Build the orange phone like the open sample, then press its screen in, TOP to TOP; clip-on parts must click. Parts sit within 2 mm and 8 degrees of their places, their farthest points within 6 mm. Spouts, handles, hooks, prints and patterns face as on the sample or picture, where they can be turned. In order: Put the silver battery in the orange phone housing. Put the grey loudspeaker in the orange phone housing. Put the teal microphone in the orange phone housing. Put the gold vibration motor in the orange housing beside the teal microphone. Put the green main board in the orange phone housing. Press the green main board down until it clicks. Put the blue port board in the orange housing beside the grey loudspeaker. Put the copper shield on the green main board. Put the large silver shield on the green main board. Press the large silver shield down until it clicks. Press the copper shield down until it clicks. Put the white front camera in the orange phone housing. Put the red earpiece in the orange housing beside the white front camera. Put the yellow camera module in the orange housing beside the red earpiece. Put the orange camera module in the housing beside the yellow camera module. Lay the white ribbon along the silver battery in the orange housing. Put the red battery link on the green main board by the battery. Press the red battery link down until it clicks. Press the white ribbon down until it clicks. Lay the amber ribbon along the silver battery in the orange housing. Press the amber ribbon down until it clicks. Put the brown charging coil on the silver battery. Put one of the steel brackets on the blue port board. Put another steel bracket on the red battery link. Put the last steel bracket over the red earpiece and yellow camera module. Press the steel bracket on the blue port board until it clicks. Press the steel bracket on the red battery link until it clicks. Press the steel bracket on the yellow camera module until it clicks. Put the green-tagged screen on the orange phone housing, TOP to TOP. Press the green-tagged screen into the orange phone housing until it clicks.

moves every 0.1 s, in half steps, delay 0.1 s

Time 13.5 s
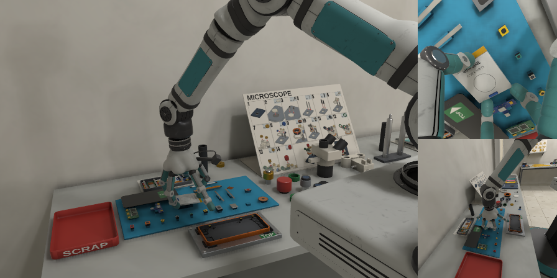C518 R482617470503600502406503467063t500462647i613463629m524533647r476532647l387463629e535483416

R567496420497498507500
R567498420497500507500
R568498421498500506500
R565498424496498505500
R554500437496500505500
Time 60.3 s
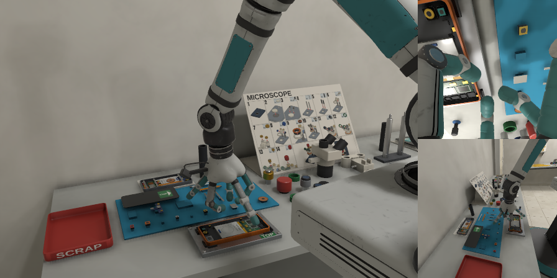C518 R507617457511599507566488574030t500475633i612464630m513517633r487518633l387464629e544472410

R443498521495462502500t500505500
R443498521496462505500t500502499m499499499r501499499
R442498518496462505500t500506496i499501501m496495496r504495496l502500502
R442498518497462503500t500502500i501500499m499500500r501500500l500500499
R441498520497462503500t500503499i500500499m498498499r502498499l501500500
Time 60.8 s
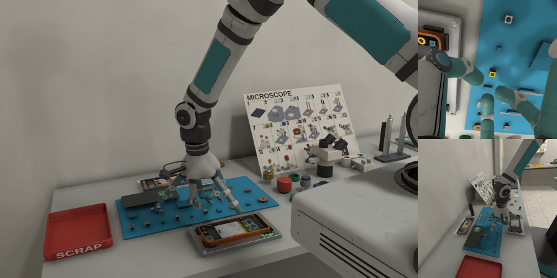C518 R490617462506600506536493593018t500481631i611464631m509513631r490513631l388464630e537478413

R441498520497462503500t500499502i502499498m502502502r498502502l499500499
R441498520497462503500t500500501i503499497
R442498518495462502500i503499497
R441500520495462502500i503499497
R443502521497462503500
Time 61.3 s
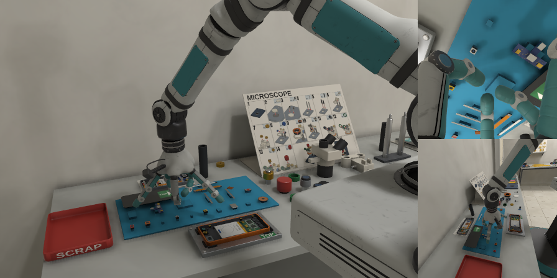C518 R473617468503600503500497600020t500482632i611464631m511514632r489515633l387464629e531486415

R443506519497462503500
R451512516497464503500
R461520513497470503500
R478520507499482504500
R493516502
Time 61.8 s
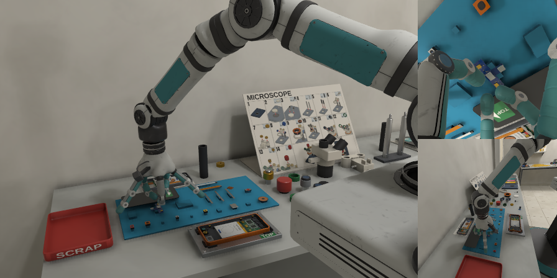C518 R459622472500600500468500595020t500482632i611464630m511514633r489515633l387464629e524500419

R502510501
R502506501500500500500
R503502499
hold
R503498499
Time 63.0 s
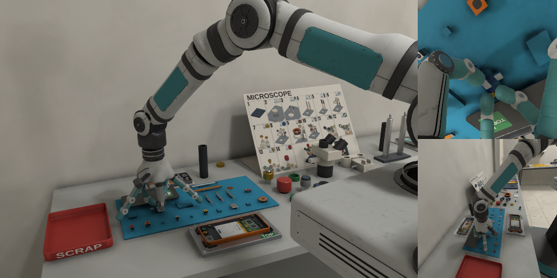C518 R459626473500600500467500594020t500482632i612464630m511514633r489515633l387464629e523503420

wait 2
Rt500503500i501499499m498497500r502497500
Rt500505500m497496500r503496500
Rm497496500r503496500
Rt500505500i501500499m497496500r503496500
Rt500505500m497496500r503496500
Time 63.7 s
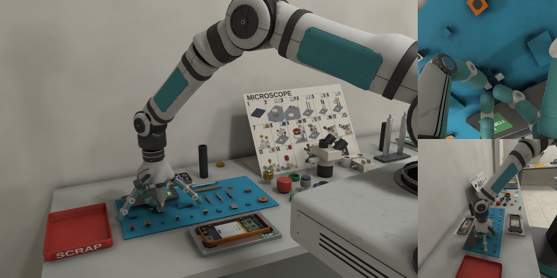C518 R459626473500600500467500594012t500486632i612463630m509511633r491512633l387464629e523503420

Rt500500501m499500500r503496500
Rt500501499m499498498r501499499
Rt500502498i499500500r501499498l503501503
Ri499501501m499498498l505502505
Ri498501501r501500499l505502505
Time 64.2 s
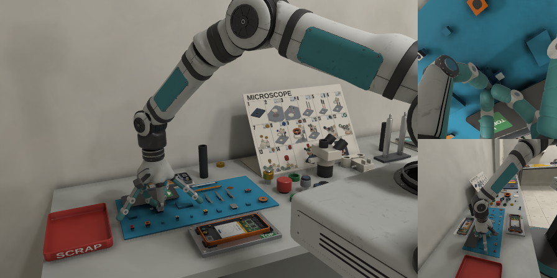C518 R459626473500600500467500594009t500487633i610464631m508510633r493509633l388464630e523503420

Rl503501502
hold
Ri502499498m499498499
R503494499
R505484498
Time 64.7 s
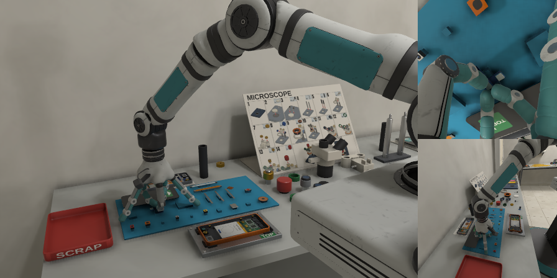C518 R459626473500600500467500594009t500487633i604466637m508510633r493509633l396466637e523503420

R519474484
R542472463501504498500r501499499l496498497
R561478442501506496500
R571488431501506496500
R577494427501504496500
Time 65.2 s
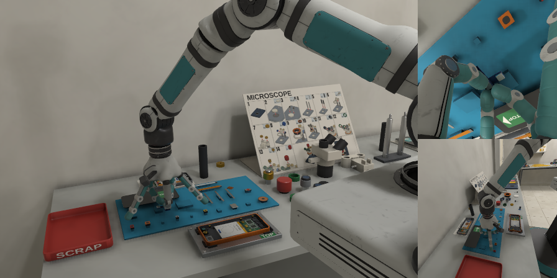C518 R467621465501600500469500595009t500488633i604466637m508510633r493510633l395466636e527492416

R579498427502504494500
R579498427500506494500
R577498427500506496500
R570500435500506496500
R559502447500504496500
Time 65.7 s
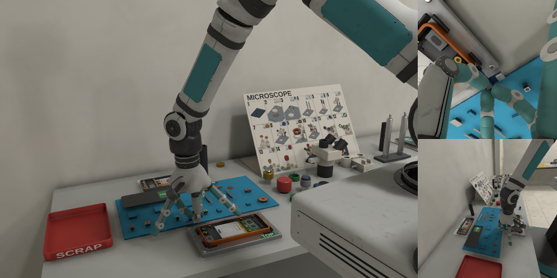C518 R487620445505600502474500596009t500488633i604466637m508510633r493510633l394465635e534477407

R542506463
R526508476501502498500
R513506488
R506506496
R503504499
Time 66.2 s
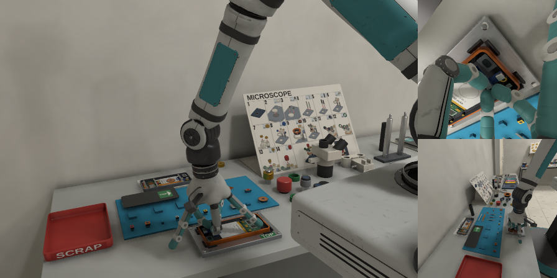C518 R497622436508600502476500597009t500488633i604466637m508510633r493510633l394465635e536473404

hold
hold
hold
R503502499500498500500
R503508499500496500500
R503508499500496500500
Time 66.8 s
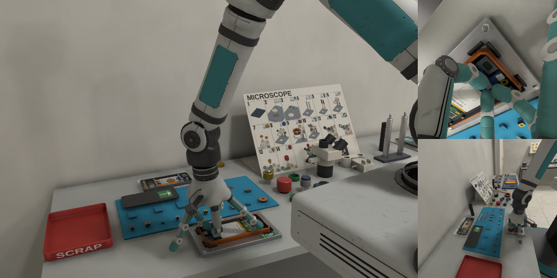C518 R497624436508600502475500597009t500488633i604466637m508510633r493510633l394465635e536474404

R502506501
hold
R503500499
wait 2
Ri503499498m499499500r501499499l499500499
Rt500501500i501500499m499500500
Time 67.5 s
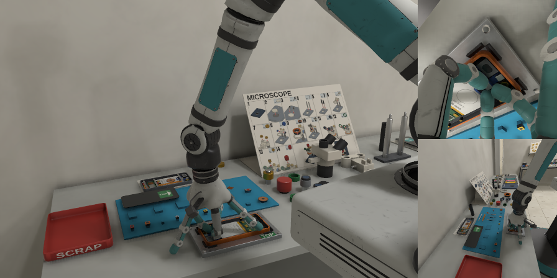C518 R497625436508600502474500597009t500488633i604466637m508510633r493510633l394465635e535475405

Rt500499500i501500500m500501500r500501500l499500500
Rm501501500r499501500
Rt500498500i498500501l499499499
Rt500498500i499500501m501501500r499502500
Rt500497500m502503500r498502500l501500501
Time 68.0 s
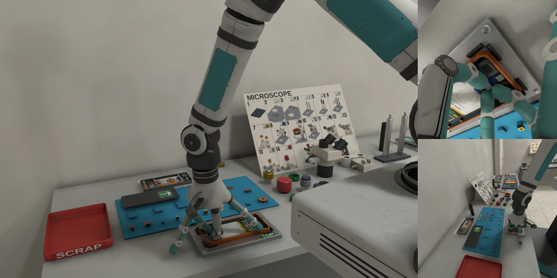C518 R497625436508600502474500597011t500486633i603467638m508511633r492511633l394465635e535475405

Rm503503500l500501500
Rm503503501l500501500
Rm501502501l499500500
Rr500501500
Rm501501501l498499498
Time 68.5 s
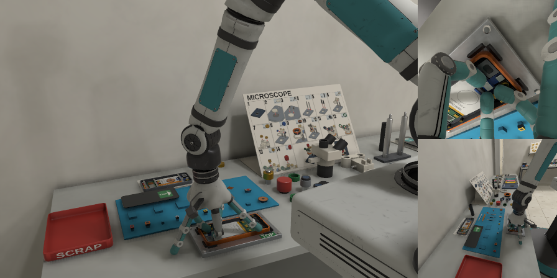C518 R497625436508600502474500597016t500484633i604466637m510513632r490513633l395466637e535475405

hold
Rl501500501
hold
Rt500498500m502503501r499501500l501500501
Ri505499496m502504501r498502500l496499497
Rt500498500i505498495l494498495
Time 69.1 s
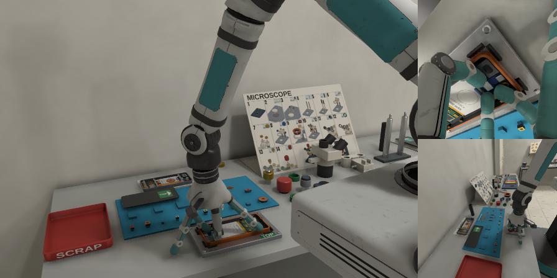C518 R497625436508600502474500597017t500483633i604466637m510513632r490513633l395466636e535475405

Rm502504501r499501500
Ri504499497l496499496
Rl497499497
Ri504499497m502503502
Ri504499497
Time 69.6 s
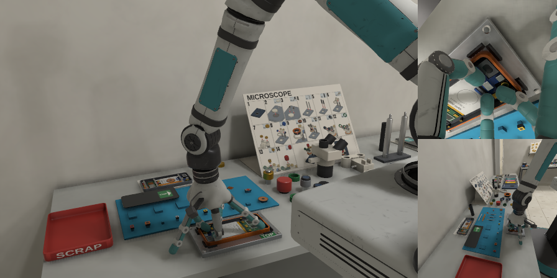C518 R497625436508600502474500597021t500482633i607465634m511515632r489515633l388464630e535475405

Ri504499497
R502498501t500498500i504499496m502504502r499501500
R502492501
R501484503500504500500t500499500
R505482510500514500500m500499500
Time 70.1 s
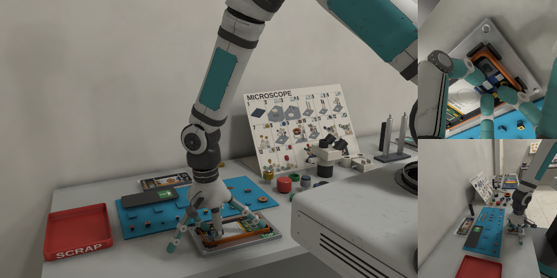C518 R497624436508600502474500597024t500480633i611464630m513518634r488515633l388463629e535474405

R507482520500526500500m499498499
R509486531499534502500
R510490536501538503500m499498499
R512494537502538501500
R510496536502538501500
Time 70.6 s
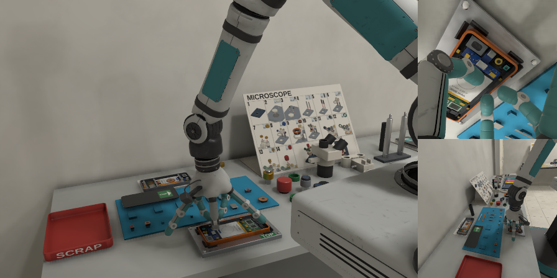C518 R499621443507600501498500600024t500480633i613464629m512517633r488516633l388463629e538473407

R510498536500538500500
R511498538500540500500
R511498538502538501500
R512498537502538501500
R512498535502538501500
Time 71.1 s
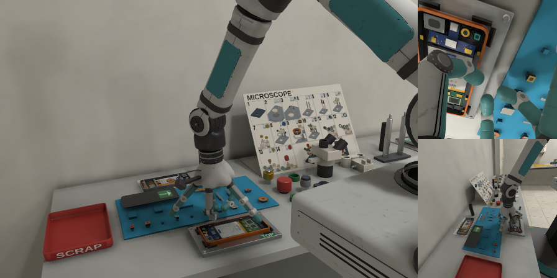C518 R501620453507600499534499594024t500480633i613464629m512516633r488516633l388463629e540475412

R510498536502538501500
R509498538502538501500
R511498538502538501500
R512498537502538501500
R512498537502538501500
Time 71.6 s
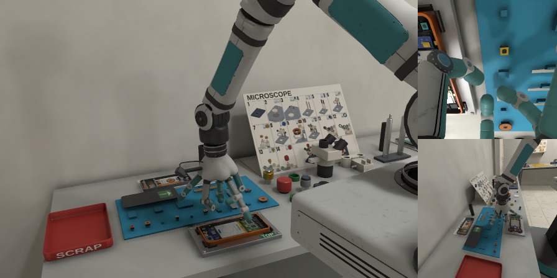C518 R503620463506600497566498575024t500480633i613464629m512516633r488516633l388463629e542478418

R510498536500538500500
R509498538502538501500
R512498537502538501500
R512498537501538503500
R510498536501538503500
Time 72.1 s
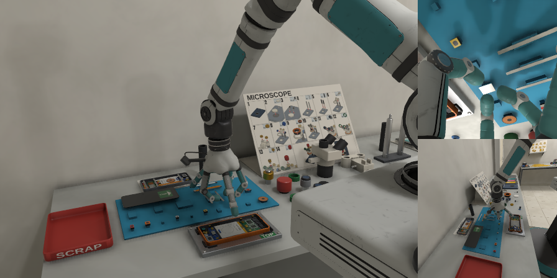C518 R506620473504600496588498547024t500480633i613464629m512516633r488516633l388463629e544481423

R512498537502538501500
R512498537502538501500
R512498537500538500500
R509498538500538500500
R509498538502538501500
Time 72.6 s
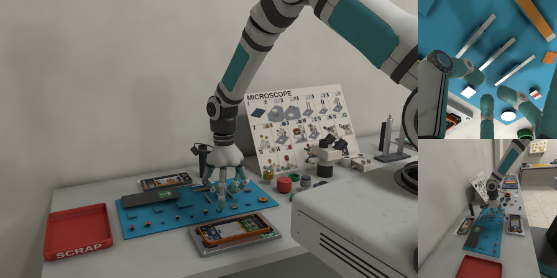C518 R508620484502600496599499512024t500480633i613464629m512516633r488516633l388463629e546484427

R512498537502538501500
R512498537502538501500
R512498537502538501500
R510500536502538501500
R510502536502538501500
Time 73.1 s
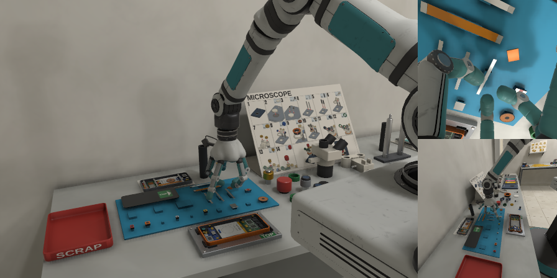C518 R510621494500600496597499476024t500480633i613464629m512516633r488516633l388463629e548488432

R510506536502538501500
R509510531502536501500
R508512524502530501500
R506514513500518500500
R504514506500508500500
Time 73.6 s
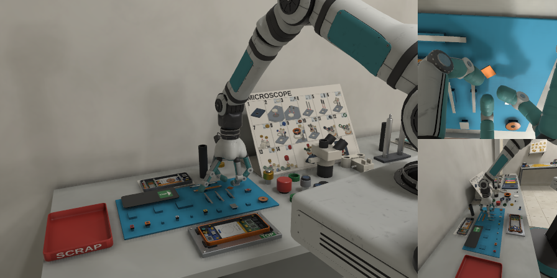C518 R512623503499600497583499445024t500480633i613464629m512516633r488516633l388463629e550494436

R504512501
R503506499
hold
hold
hold
